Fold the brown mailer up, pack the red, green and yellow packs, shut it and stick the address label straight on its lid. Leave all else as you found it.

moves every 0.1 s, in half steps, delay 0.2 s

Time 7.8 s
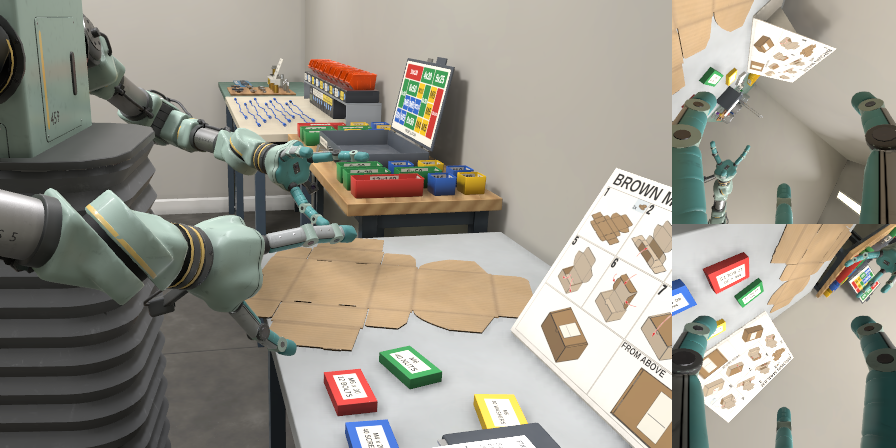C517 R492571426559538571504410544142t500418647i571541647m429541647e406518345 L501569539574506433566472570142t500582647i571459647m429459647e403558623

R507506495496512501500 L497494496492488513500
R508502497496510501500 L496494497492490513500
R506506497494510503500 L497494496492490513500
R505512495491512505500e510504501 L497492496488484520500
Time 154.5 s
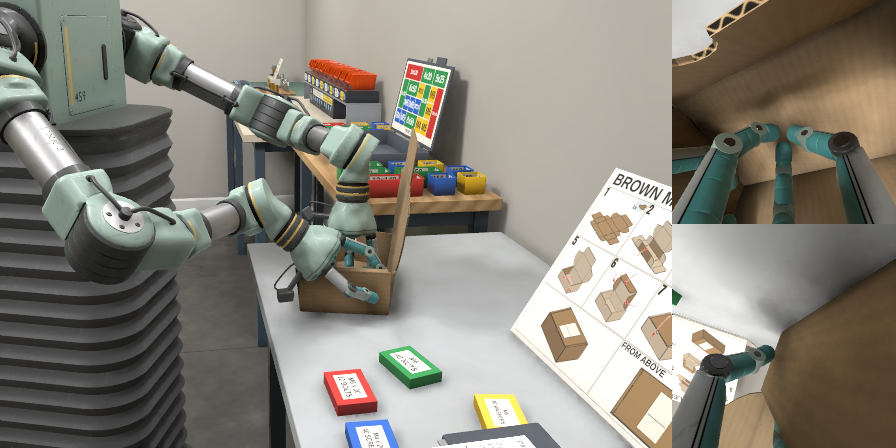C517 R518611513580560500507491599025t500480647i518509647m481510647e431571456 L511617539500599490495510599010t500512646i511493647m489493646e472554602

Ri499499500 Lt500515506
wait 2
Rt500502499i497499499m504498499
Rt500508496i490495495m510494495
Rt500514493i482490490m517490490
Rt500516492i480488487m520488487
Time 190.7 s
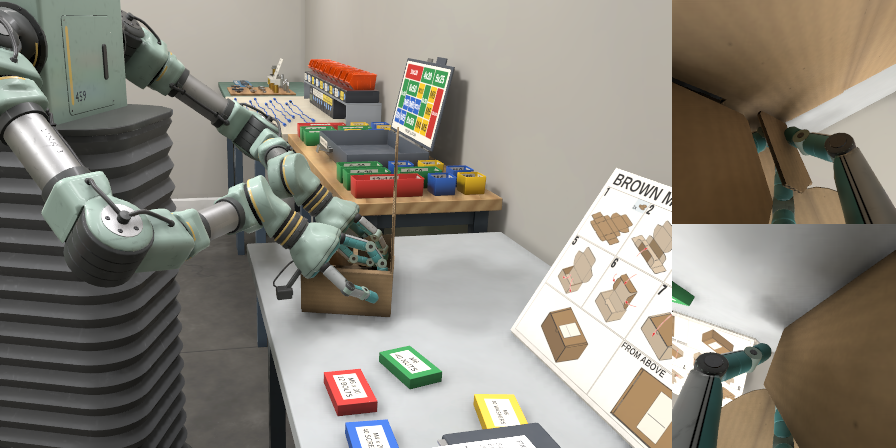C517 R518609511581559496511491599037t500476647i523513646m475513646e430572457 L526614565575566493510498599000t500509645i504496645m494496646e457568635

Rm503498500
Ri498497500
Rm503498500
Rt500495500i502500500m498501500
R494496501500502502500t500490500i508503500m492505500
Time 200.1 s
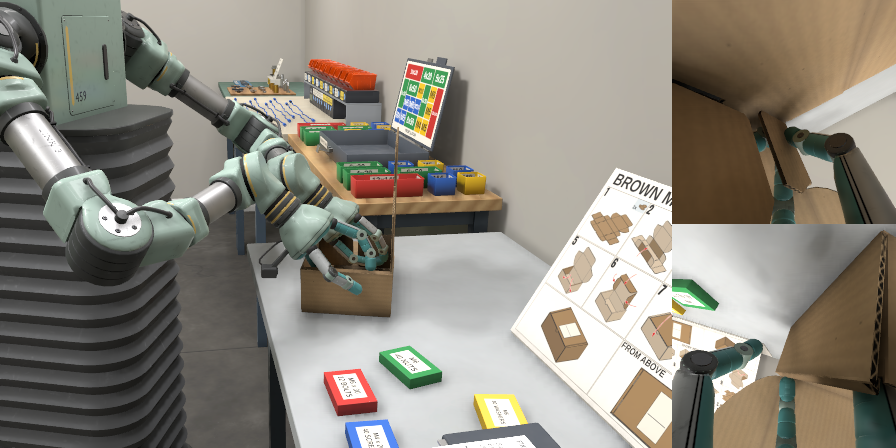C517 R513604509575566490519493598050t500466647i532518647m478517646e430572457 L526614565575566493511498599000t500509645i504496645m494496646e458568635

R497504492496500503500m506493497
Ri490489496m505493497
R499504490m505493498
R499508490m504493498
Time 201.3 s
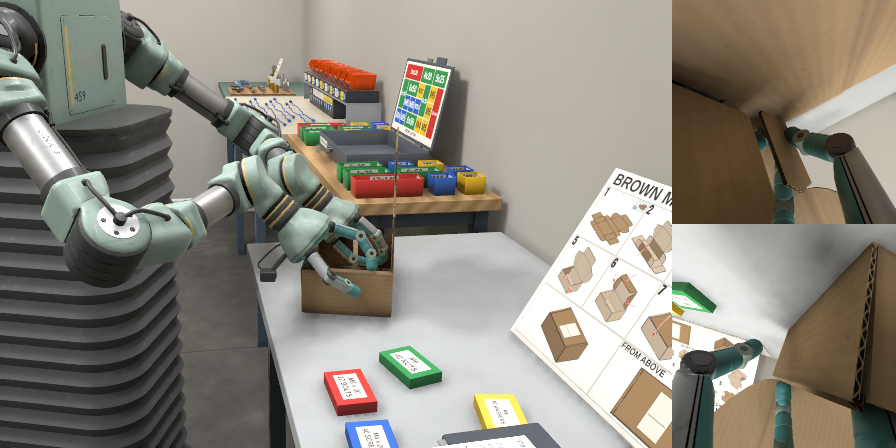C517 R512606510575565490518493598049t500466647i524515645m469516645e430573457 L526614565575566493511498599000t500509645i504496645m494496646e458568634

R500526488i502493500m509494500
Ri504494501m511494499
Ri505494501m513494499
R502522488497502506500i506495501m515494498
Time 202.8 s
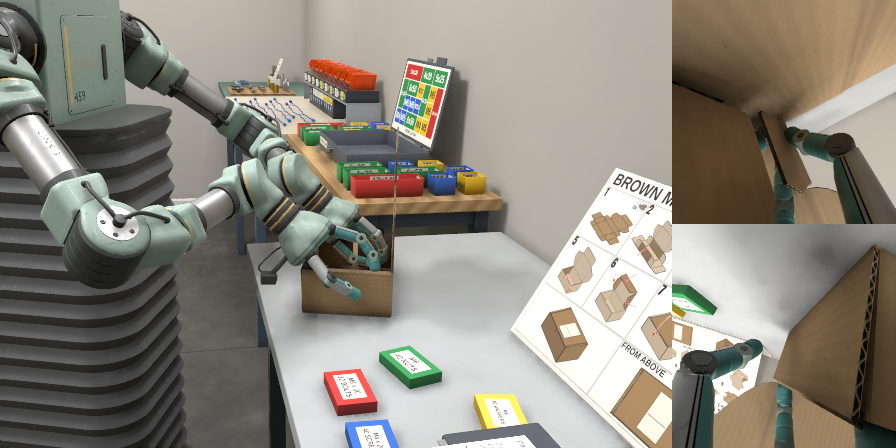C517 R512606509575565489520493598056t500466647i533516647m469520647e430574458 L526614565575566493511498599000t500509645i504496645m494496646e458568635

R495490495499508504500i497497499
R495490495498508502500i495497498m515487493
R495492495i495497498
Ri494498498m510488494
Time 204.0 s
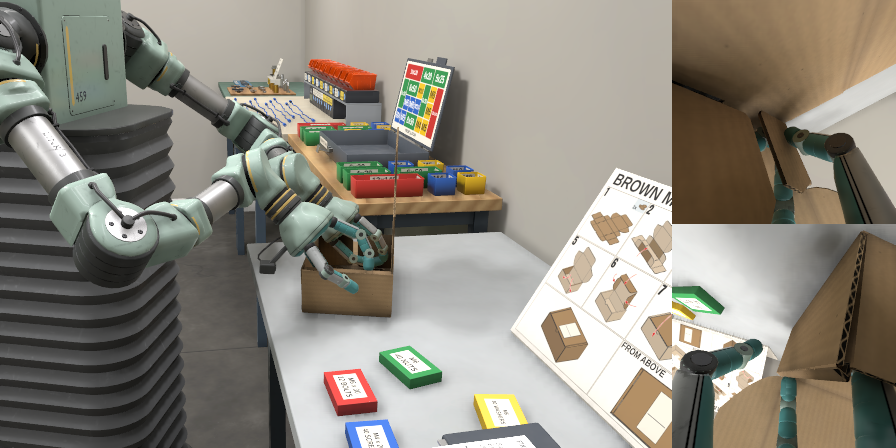C517 R512604510573567484526495597048t500466647i530518647m479518645e431575461 L526614565575566493511498599000t500509645i504496645m494496646e458568635

R501496492m495490499
R501492492m494490499
R501490494m495494500
R502488498500500500500i497494498m497504501
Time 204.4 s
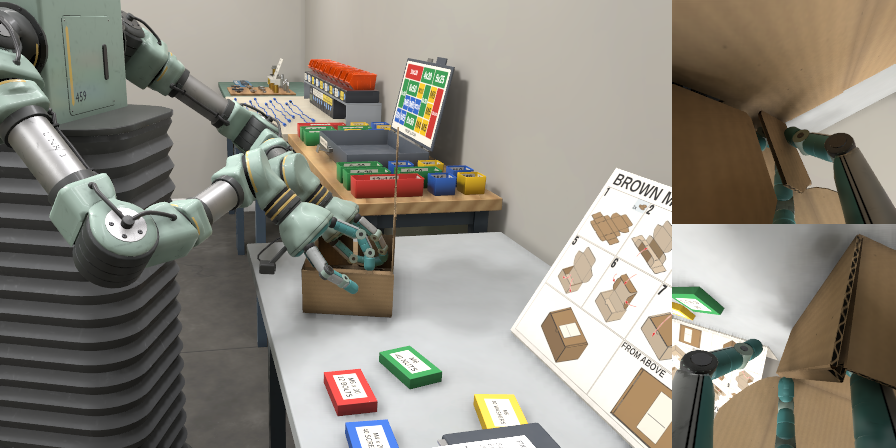C517 R512604509573567484526495596048t500466647i529518647m474511645e431575461 L526614565575566493511498599000t500509645i504496645m494496646e458568635

R500486500500498500500m498508502
R500486500m500508502
R500486498m500505501
Ri498494499
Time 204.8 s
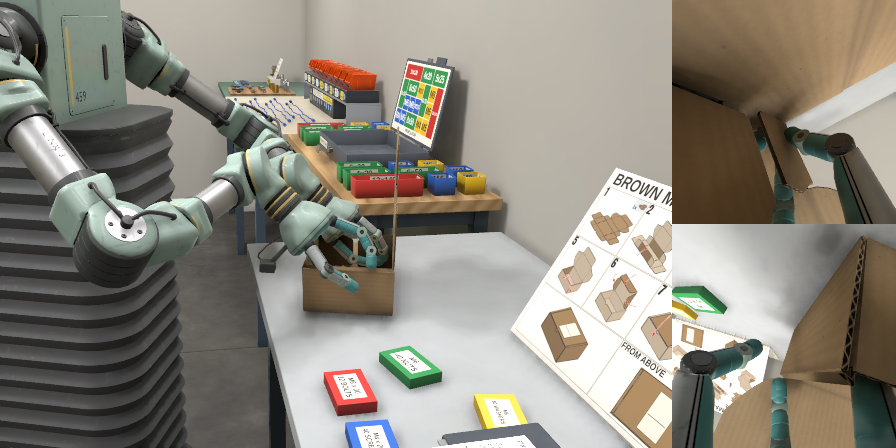C517 R512602509573567484526495596050t500466647i528517647m471513646e431574461 L526614565575566493511498599000t500509645i504496645m494496646e458568635

hold
hold
R500496498i497494498
hold
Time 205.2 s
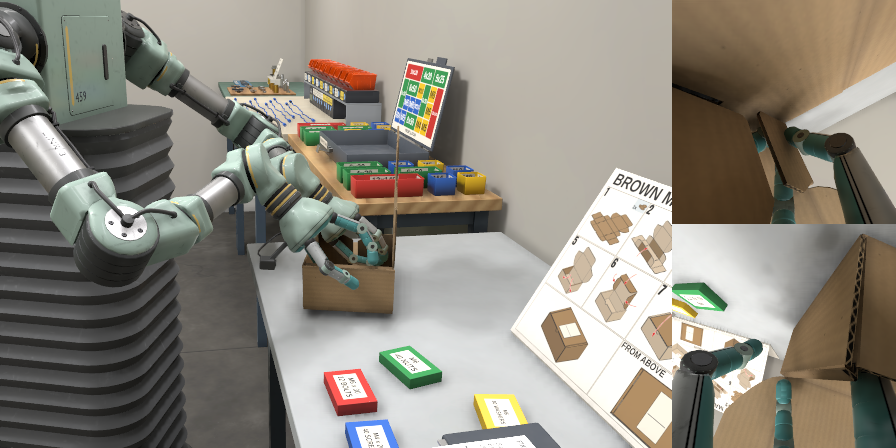C517 R512601509573567485525494597052t500466647i530517647m471517647e431574460 L526614565575566493511498599000t500509645i504496645m494496646e458568635

hold
R500498498500496500500
R499500496500494500500
R499502494498490500500
R499504494498490500500
R499506494i496493498
R499508494
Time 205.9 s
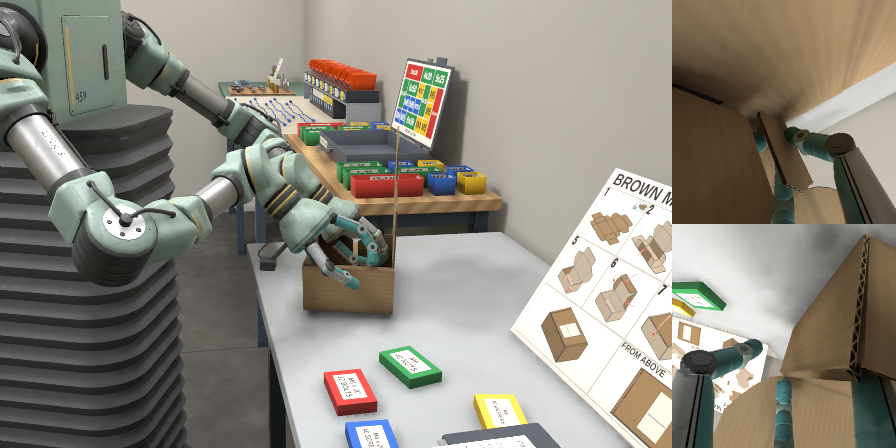C517 R512602509573567487523494597052t500466647i530518647m471517647e431573459 L526614565575566493511498599000t500509645i504496645m494496646e458568635

R499510496
R499510496
R499510496
R499510496i498492499
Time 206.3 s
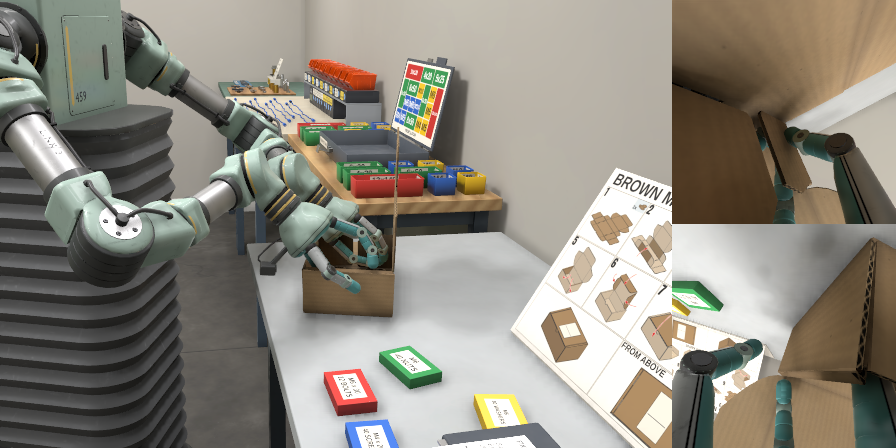C517 R512603509574567488520494598052t500466647i529518646m471517647e430573458 L526614565575566493511498599000t500509645i504496645m494496646e458568635

R499510496
R499510496i500492500
R501512494i502492500
R501512494
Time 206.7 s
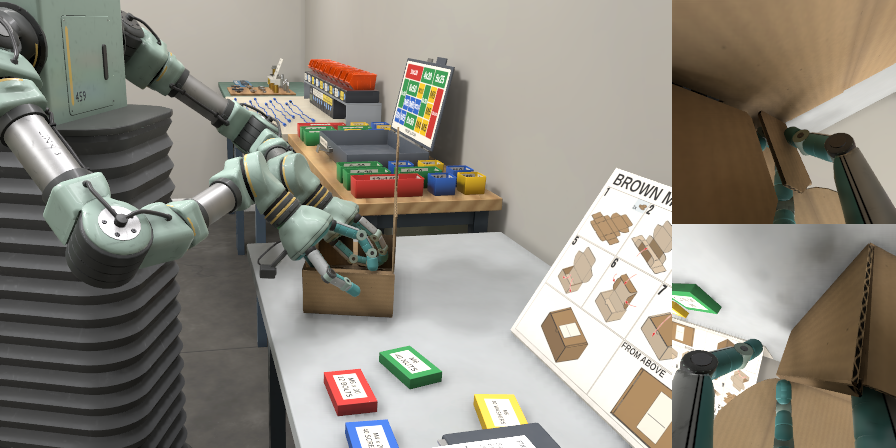C517 R512605509574567489520494598050t500466647i526517645m470517647e430573458 L526614565575566493511498599000t500508645i504496645m494496646e458568635

Ri504492501
hold
Ri505492501m503500500
Ri505492500
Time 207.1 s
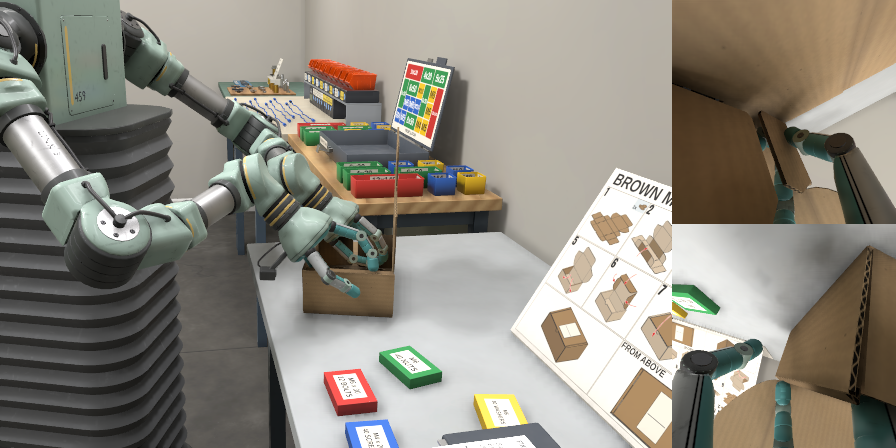C517 R512605509574566489520494598051t500466647i527517646m469517646e429574458 L526614565575566493511498599000t500508645i504496645m494496646e458568634

hold
Ri505492500m504500501
hold
Ri505493500
R499510494m505500500
R499512494
R499516496i505492499m505500499
R499518496m506499499
R499520496499502504500
R499522496
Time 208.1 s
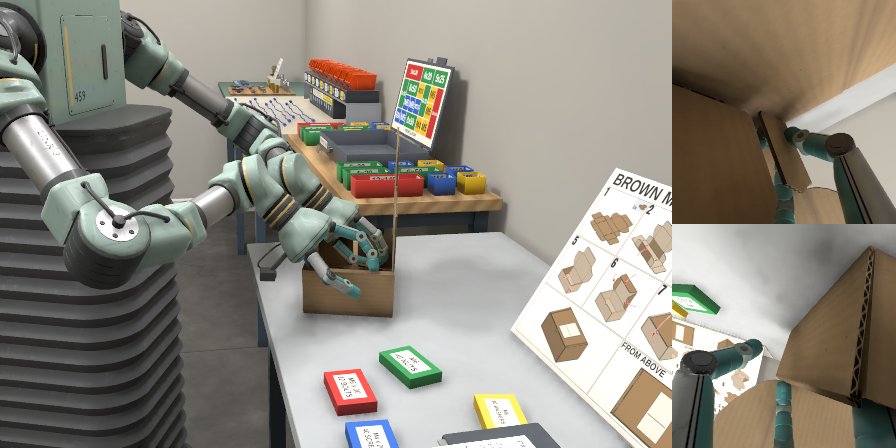C517 R512605509575565489520494598054t500466647i530517647m468518647e429574458 L526614565575566493511498599000t500508645i504496645m494496646e458568634

R499524496m508499500
R501526494i502493500m509499500
R501528494m511499500
R501528494497502506500i501495500m512498499
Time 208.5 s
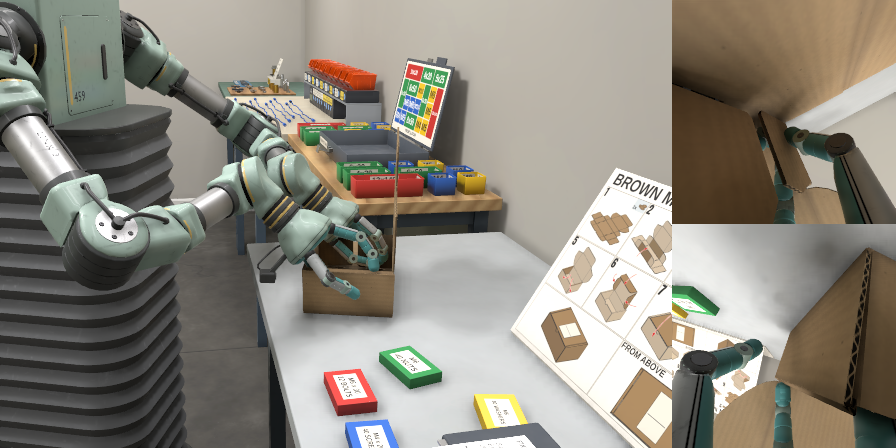C517 R512606509575565489521493598055t500466647i531516646m466518647e429574458 L525614565575566493511498599000t500508645i504496645m494496646e458568634

R501528492m514497498
Rm516495497
R499524492i500496499m517493497
Ri500497499m514491497
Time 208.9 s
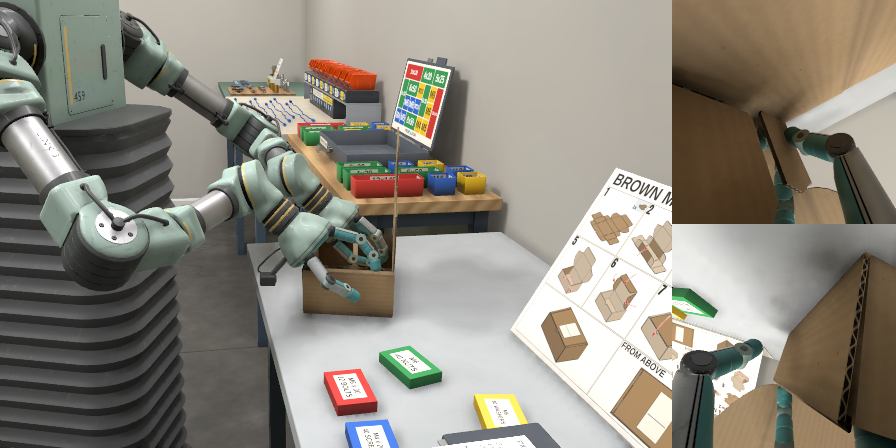C517 R512607509575565488521493598057t500466647i531515647m465523648e429575459 L526614565575566493511498599000t500508645i504496645m494496646e458568634

Rm509493498
Rm507492498
Ri500497500m504492498
Ri500498500m502491498
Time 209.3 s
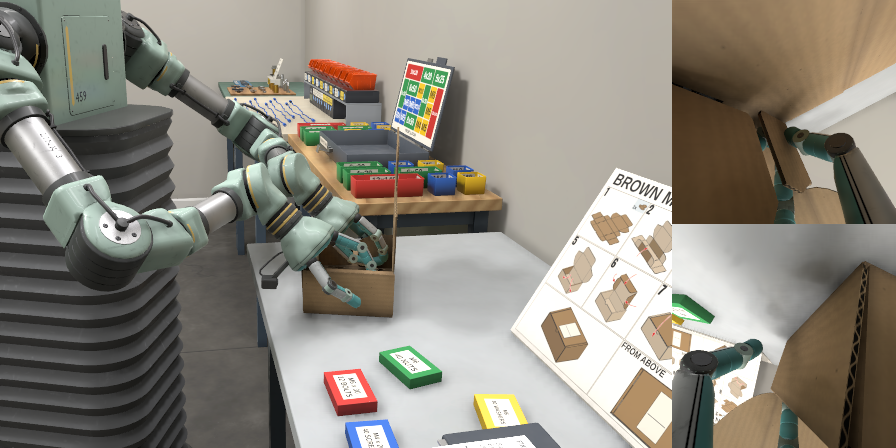C517 R513609509573567488522494597050t500466647i530515646m478522646e429575459 L526614565575566493511498599000t500508645i504496645m494496646e458568635

Rm501491499
R495504495m500490499
R497496496498496498500i500498501m499490499
R498488500498494498500m498489499
R498480500498494498500i500499501m497489499
R498474498500494498500i500499500m497489499
R499470496m495489499e506484487
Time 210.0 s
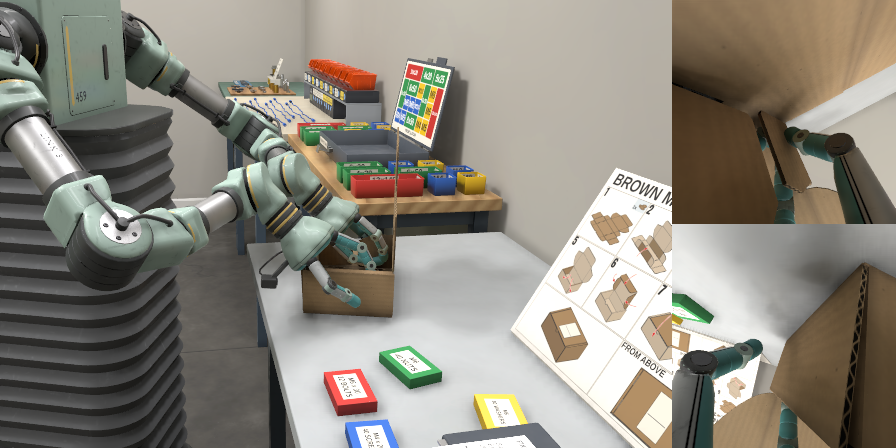C517 R512609509573568489520495598049t500466647i530515647m477520646e430574459 L526614565575566493511498599000t500509645i504496645m494496646e458568635

R499470496i500500499m494489499e507484489
R499470492500504498500e507488495
R498470488500508498500i500501500m493488499
R498478484499514496500i500501500m492488499
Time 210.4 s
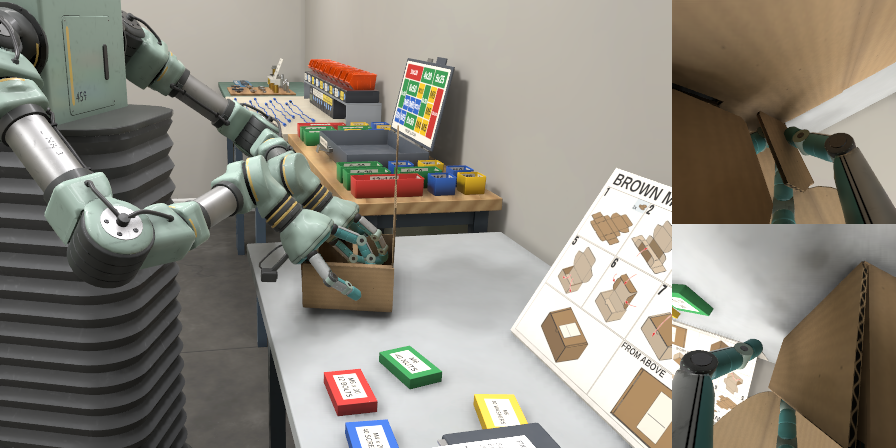C517 R512606510573568491517495598050t500466647i530515647m476520646e431573458 L525614565575566493511499599000t500509645i504495645m494496646e457568635

R498486484499516496500
R498496486499514496500i500501500m492487499
R500500486500512498500m490483498
R500502488i500501500
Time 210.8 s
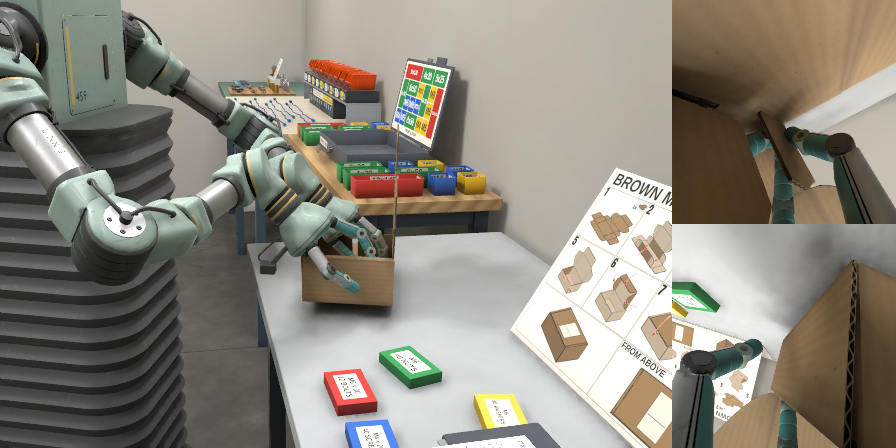C517 R512604510572568487522495597051t500466647i529516647m475522646e431573460 L525614565575566492511499599000t500509645i503495645m494495646e458568635

R500504488m489481498
R500504488499506496500
R500504488499506496500m490482499
R500502488i501501500m490482499
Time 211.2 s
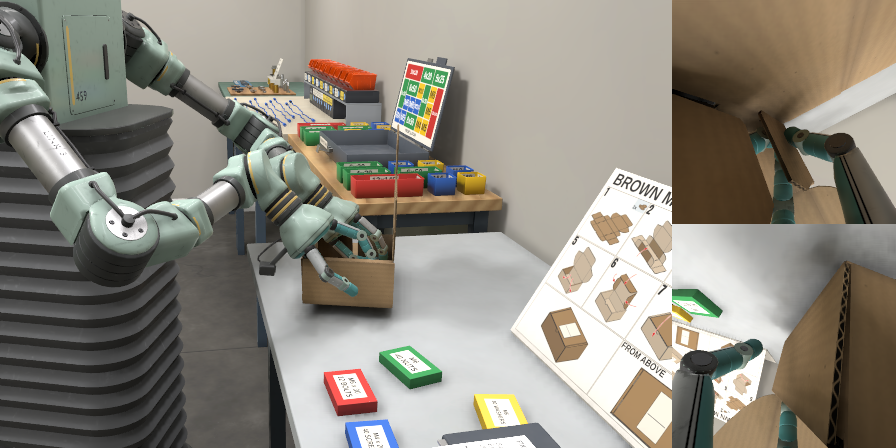C517 R512605509572568485525495597052t500466647i529517647m474522646e431574461 L525614565575566492511499599000t500508645i503495645m494495646e458568635

Rm489481499
hold
Ri501500500m488480498
Rm488480498
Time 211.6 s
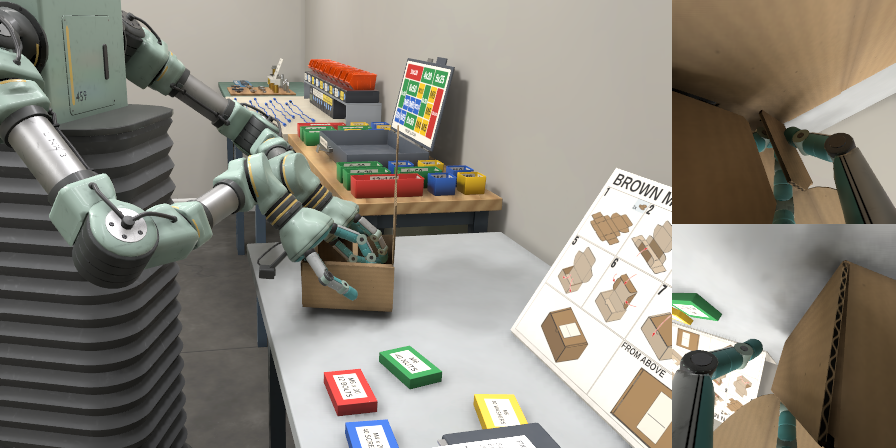C517 R512606509572568484526495597052t500466647i529518647m473521646e431575461 L525614565575566492511499599000t500508645i504495645m494495646e458568635

Rm488479498
Rm487479498
Rm487478498
R502494488i501499500m486478497
R503498492499492496500m486478497
R506500497499480496500m486478497
R506496499499472496500m485479497
R506488499499474494500
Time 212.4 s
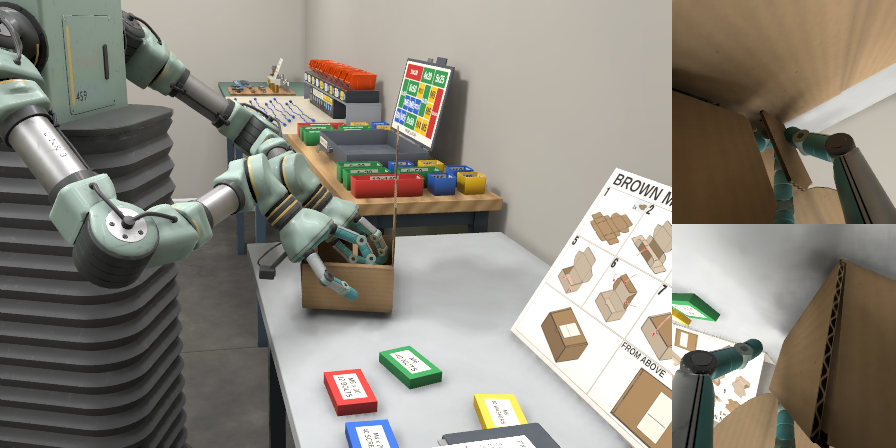C517 R512607510572568487523495597051t500466647i530517647m472516646e431574460 L525614565575566492511499599000t500508645i504495645m494495646e458568635

R503480496501482496500m488484497
R503474496m493489498
R500474500i499499500m504504501
R501472504500500498500i498498500m511515503
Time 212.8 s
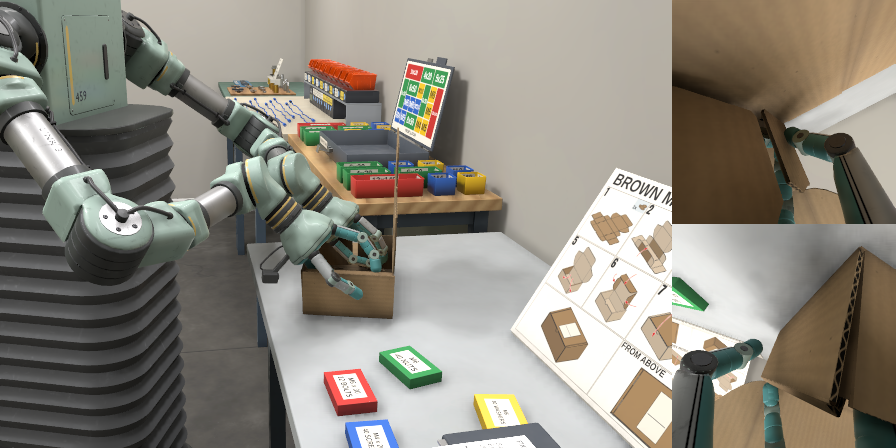C517 R513606510574567496510495599059t500466647i531519647m458498644e430571455 L525614564575566493511499599000t500508645i504495645m494495646e458568634

R501472504m511517502
R501472504500502500500i498497499m508512501
Rm504506500
hold
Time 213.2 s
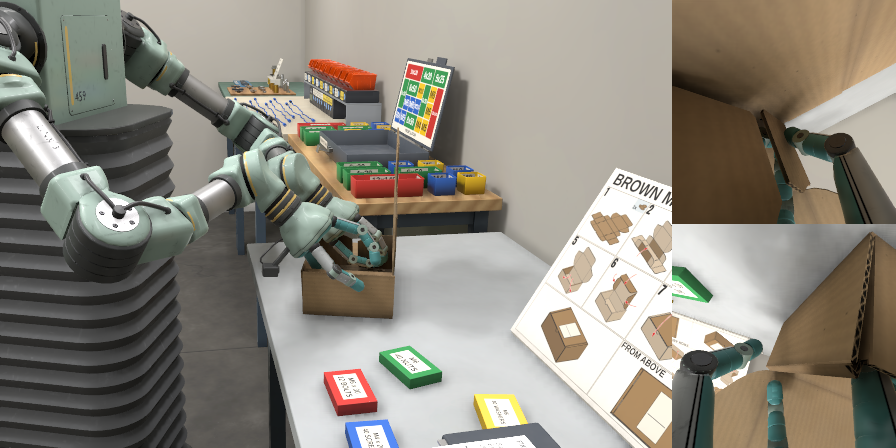C517 R513602510574567496510495599053t500466647i530518647m468513647e431569454 L525614564575566493511499599000t500508645i504495645m494495646e458568634

R498494502
hold
hold
hold
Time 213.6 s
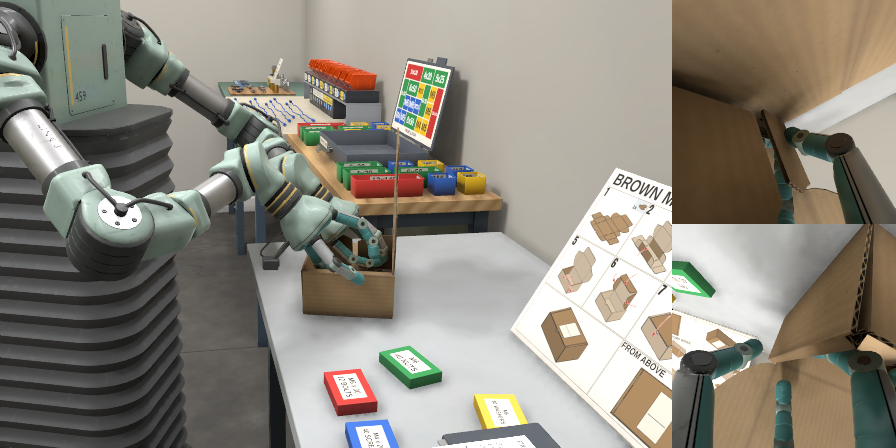C517 R513600510574567496510494599052t500466647i529517646m470517647e432569455 L525614564575566493511499599000t500508645i504495645m494495646e458568634

hold
hold
R500498502i500498500
R502500502
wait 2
R500498502
hold
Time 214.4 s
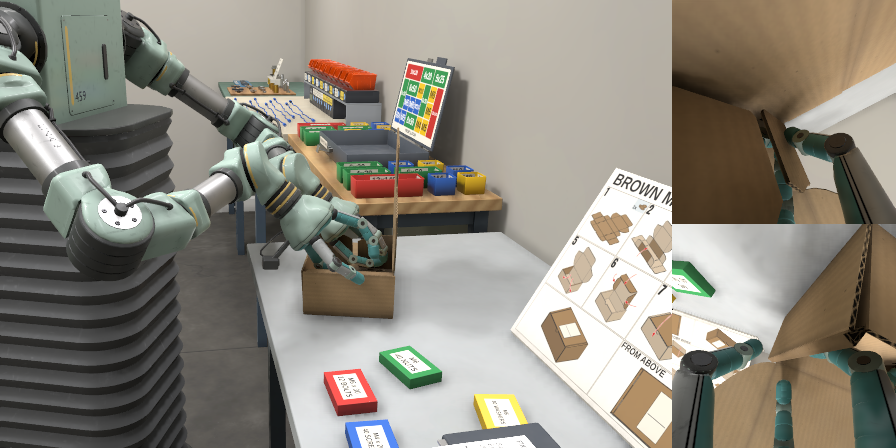C517 R513600510574567496510494599052t500466647i529517646m470517647e432569455 L525614564575566493511499599000t500508645i504495645m494495646e458568634

Ri501499501
hold
R502502498498506500500
R505508491498514500500
R506514485498520500500
R504514483500520500500
R500512486500516500500i501498500
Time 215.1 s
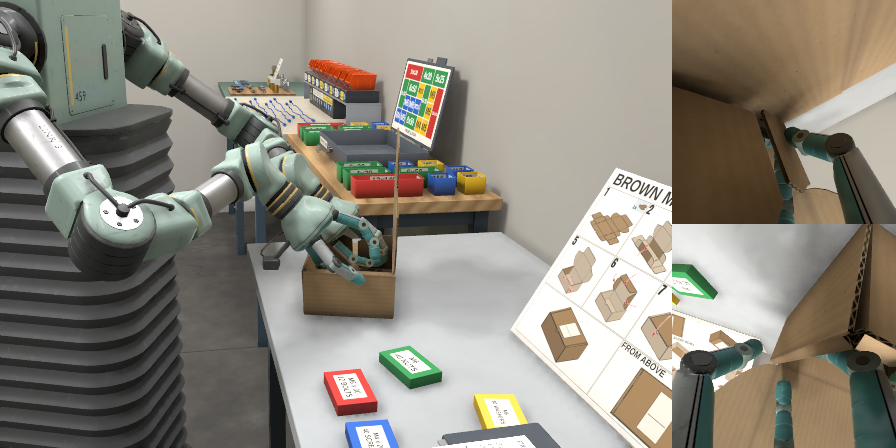C517 R513601509574567492516495599052t500466647i529517647m470517647e432570456 L525614564575566493511499599000t500508645i504495645m494495646e458568634

R498508488500512500500
R499504490i502496500
Ri503496500
R499502494i503495499
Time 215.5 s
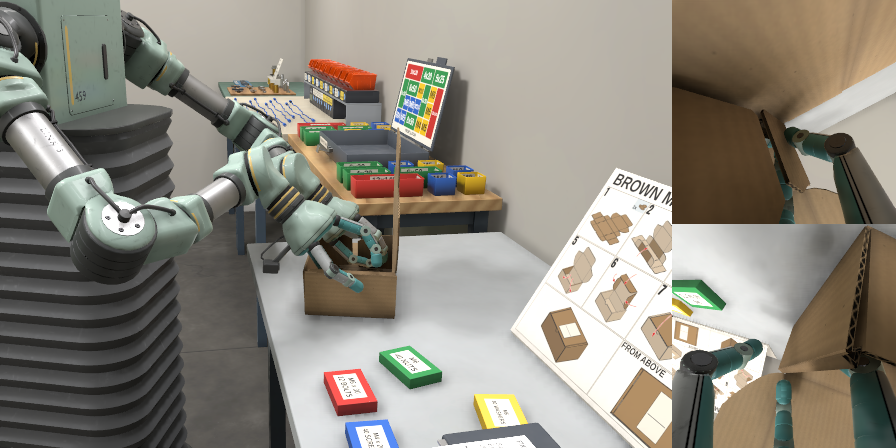C517 R513602507573567487523494597052t500466647i528519647m470517647e431572458 L525614565575566493511499599000t500508645i504495645m494495646e458568634

R499506496i503495499
R500510498498502500500
R500514498i503494500
R500514500i503494500
